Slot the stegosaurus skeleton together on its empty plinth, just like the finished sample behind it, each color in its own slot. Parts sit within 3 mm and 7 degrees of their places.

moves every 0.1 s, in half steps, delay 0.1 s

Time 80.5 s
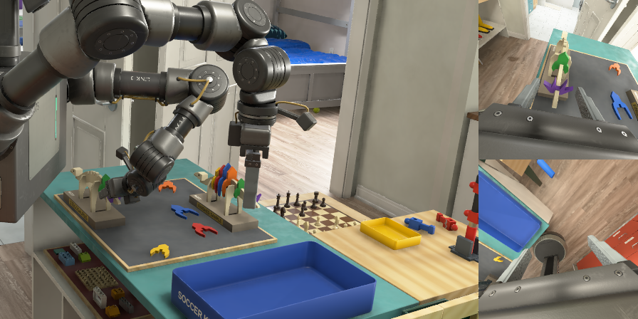C517 R514603534500600500496500400110e455529510 L432671698454551573584499554070e490590678

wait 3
L503496497
L510490493496502500500
L535490486478502495500
L563494485458504490475
L583510495440506483500
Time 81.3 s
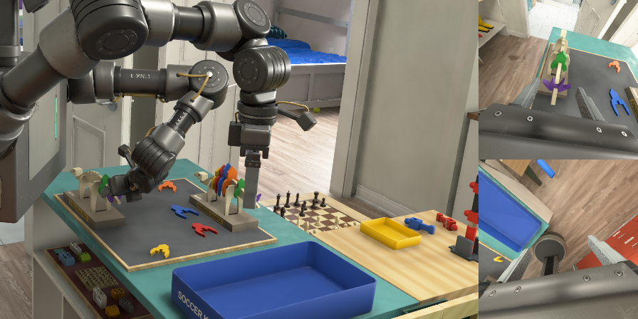C517 R514603534500600500496500400110e455529510 L436669696456559568585502553070e488580685

L588528515432508480500e436428676
L582542542428510477500e403460708
L570548567433514478500e370494718
L549548590445516481500e350522703
L533546602455518483500e335552675
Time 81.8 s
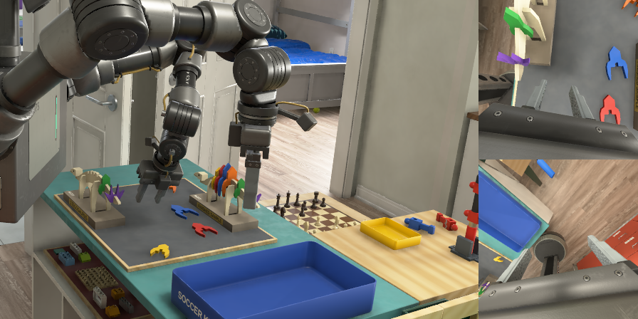C517 R514603534500600500496500400110e455529510 L457677705473593526591515540045e462572734

L521542611462520484500e323578648
L516540618467522484500e323590614
Re499502498 L510532625472524486500e338580579
L505522627476522486500
L502512631481518487500
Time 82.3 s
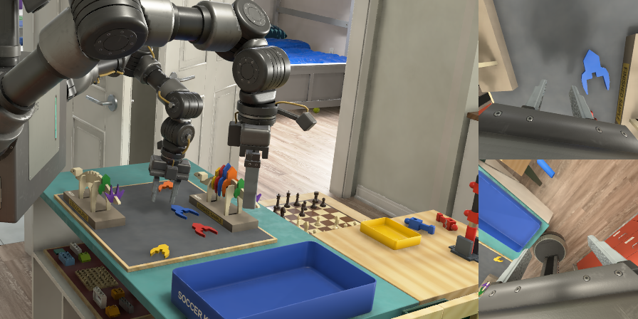C517 R514603534500600500496500400110e455529510 L462687734487599499598513517045e422590761

L499506630484516490500
L498502628485512491500
L496502629486508493500
L495504630488506492500
L494504628490506492500
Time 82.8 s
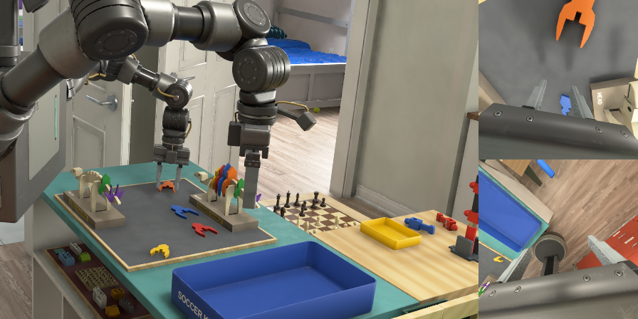C517 R514603534500600500496500400110e455529510 L462688767495599484600506505045e413593763

L493506617490504493500
L496508603491502495500
L499510575494502496500
L499510551e565538473
L500510529499502498500e540530482
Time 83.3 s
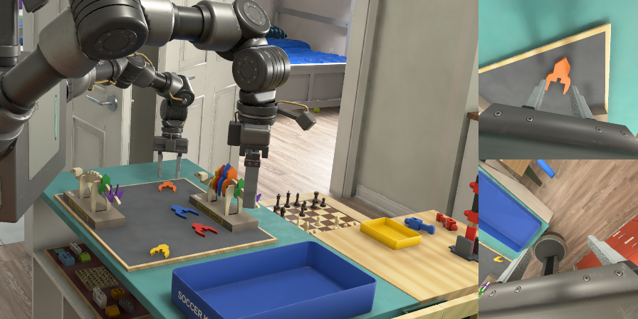C517 R514603534500600500496500400110e455529510 L461690792500597476600501502045e431598757

L499508512e519520489
hold
L500502500
hold
hold
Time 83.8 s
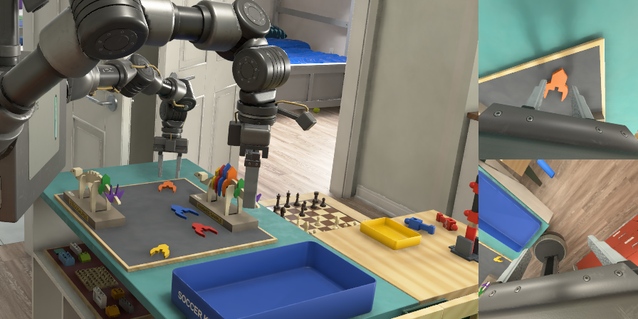C517 R514603534500600500496500400110e455529510 L461691795500597476600500501045e433601756

hold
L500514500500498500500
L497528499
L497532499500498500500
L500524500
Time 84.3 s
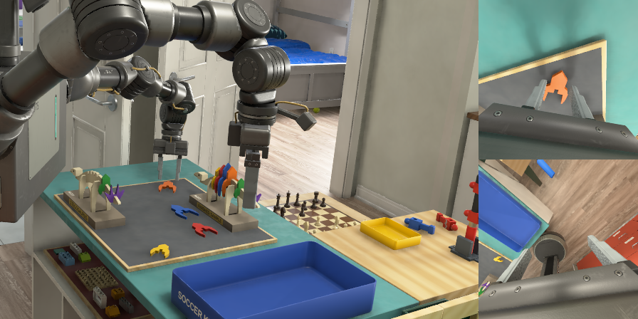C517 R514603534500600500496500400110e455529510 L460695795500597476600500502045e434604756

L500512500
hold
hold
L500500500500500500474
hold
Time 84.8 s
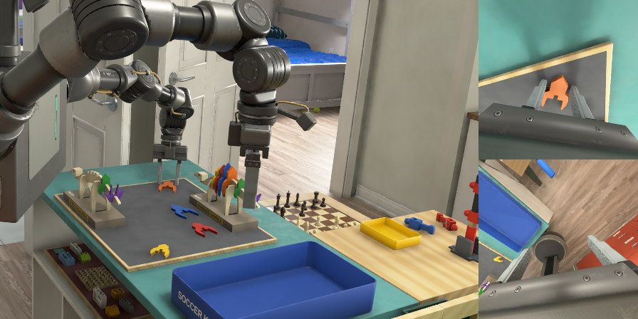C517 R514603534500600500496500400110e455529510 L460697795501597476600500502045e434605755

hold
hold
hold
hold
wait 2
L501492497500502500500
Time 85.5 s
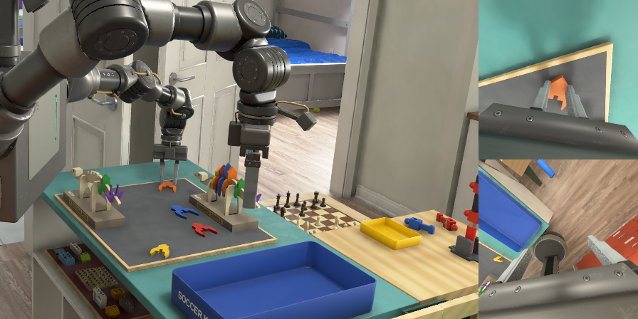C517 R514603534500600500496500400110e455529510 L461697795500597476600500502030e434605755

L503484492499506498500
L510470469494522492500
L518460443487542486500
L525456423482558480500
L526460412480566474500
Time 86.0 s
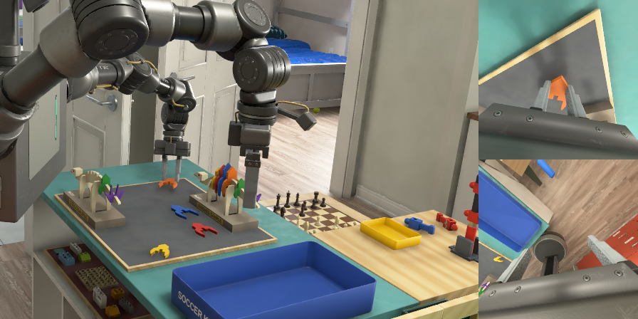C517 R514603534500600500496500400110e455529510 L464690785502595469597490476030e429597758

L528464406478570470500
L528464406479570468500
L525458405477566464500
L523450404476566461500
L517444407475564459500
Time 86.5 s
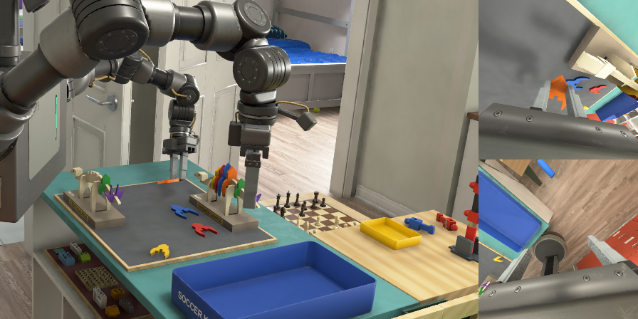C517 R514603534500600500496500400110e455529510 L471680761504586450559458432030e422592761

L518438409476562456500
L516434414478556455500
L513436422478550457500
L511450442483540466500
L510468463488526479500
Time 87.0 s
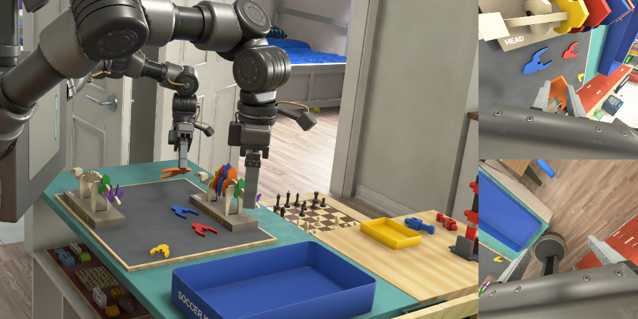C517 R514603534500600500496500400110e455529510 L475664741506574433503433426030e416590762

L505486482493512490500
hold
L500498500
hold
hold
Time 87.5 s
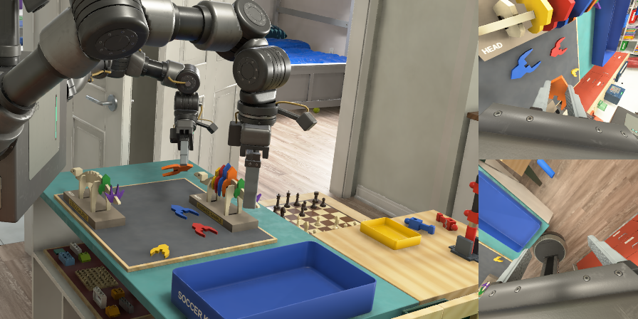C517 R514603534500600500496500400110e455529510 L475662739506572431496431428030e417590762

B500500503
B500500513
B500500527
R500498504 L497502503 B500500541
L495502504 B500500553
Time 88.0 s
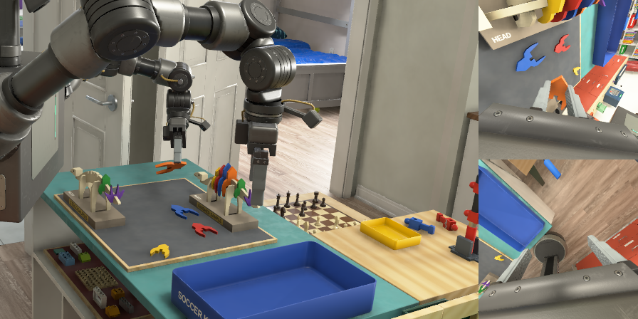C517 R519603544500600500503500400110e462529516 L466662745510572431502431428030e405590765

R500498504 B500500562
L496500502 B500500569
R500500500 B500500572
B500500574
R498500501 B500500573
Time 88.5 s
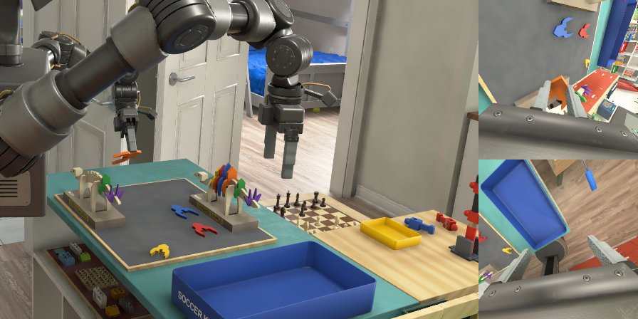C517 R530603583500600500529500404110e482529542 L426663764528572436520431431030e363590767

B500500568
B500500559
L502498499 B500500549
R502500495 B500500537
L504498498 B500500524
